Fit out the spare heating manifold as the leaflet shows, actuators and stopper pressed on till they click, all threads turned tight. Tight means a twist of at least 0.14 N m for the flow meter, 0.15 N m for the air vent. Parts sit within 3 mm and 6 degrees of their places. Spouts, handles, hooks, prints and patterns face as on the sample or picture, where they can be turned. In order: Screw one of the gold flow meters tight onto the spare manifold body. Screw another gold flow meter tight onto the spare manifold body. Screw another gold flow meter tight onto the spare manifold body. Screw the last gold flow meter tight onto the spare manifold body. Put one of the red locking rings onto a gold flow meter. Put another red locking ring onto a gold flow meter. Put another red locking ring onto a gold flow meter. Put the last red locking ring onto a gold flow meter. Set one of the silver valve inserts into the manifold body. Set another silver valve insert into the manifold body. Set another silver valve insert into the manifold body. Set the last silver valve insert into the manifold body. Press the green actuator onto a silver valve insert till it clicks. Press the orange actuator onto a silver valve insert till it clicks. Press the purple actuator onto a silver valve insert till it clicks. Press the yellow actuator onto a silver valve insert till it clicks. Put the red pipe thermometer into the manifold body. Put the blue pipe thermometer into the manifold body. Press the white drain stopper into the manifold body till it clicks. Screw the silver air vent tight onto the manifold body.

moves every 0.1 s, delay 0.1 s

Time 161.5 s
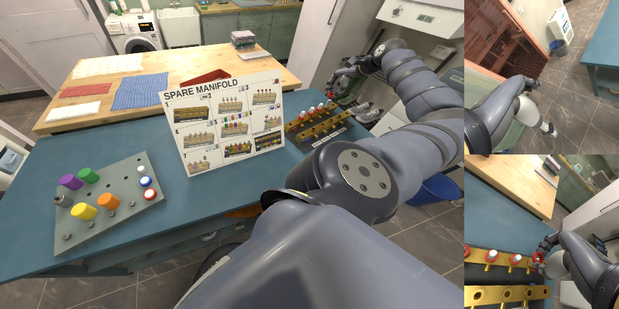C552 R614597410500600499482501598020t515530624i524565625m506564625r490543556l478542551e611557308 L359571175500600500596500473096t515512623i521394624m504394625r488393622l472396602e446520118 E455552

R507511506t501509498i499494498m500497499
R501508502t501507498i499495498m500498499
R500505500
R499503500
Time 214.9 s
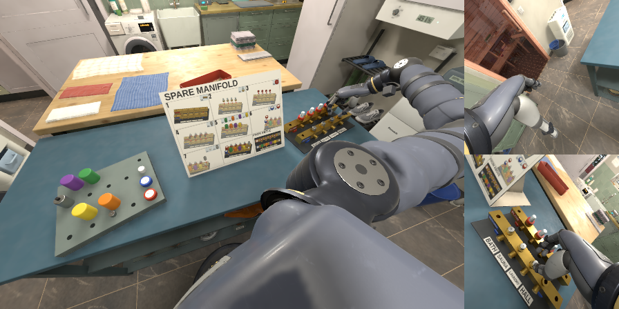C552 R612605387500600500418500558023t515528624i524565625m506566626r490541563l478539557e615556300 L359572175500600500596500473096t515512623i521394624m504394625r487393622l472396602e446520119 E455552

R454492477500489500500r500500502
R450493475500488500500r500500502
R450495475500487500500l500500501
R450496475499487501500
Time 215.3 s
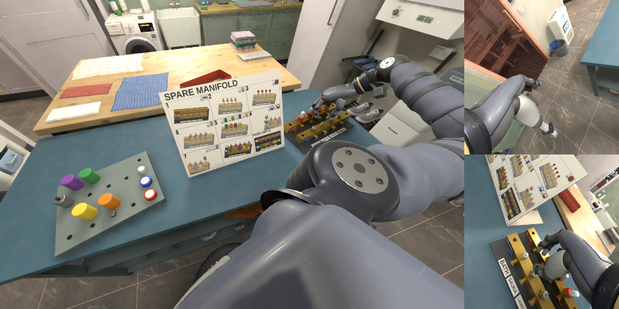C552 R590601376501600501409501542027t515526625i524567625m506567625r490540566l479539559e617555291 L359572175500600500596500473096t515512623i521394624m504394625r488393622l472396602e446520119 E455552

R450497475499488501500
R450497475500488501500
R450497475500487501500
R450497475499487501500
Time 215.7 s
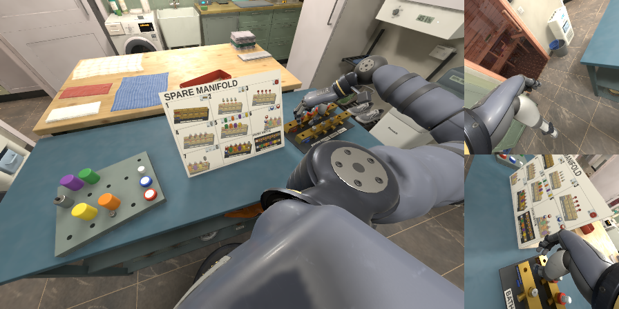C552 R568599365500600501403500525027t515526625i524567625m506568625r490541566l478539560e618554288 L359572175500600500596500473096t515512623i521394624m504394625r488393622l472396602e446520118 E455552

R450498476499487500500e498501511
R450498476500487500500
R449498476500487501500
R450499475500486501500
